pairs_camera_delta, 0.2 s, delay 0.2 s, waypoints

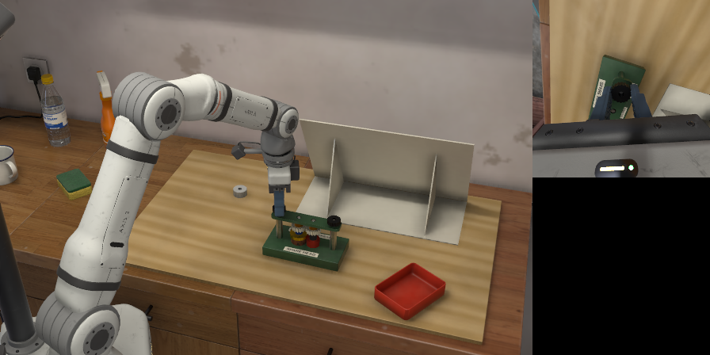R 29 65 1630, 2 84 55, -3 -55 84, 28. Base. Camera 1077, -2 -83 -55

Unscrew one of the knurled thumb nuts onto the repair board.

position x=+0 y=-1 z=-1 rotation rx=-1.0 ry=-43.1 rz=-28.5 grip=-6 | base forward=+0 left=+0 turn_left=-0.1
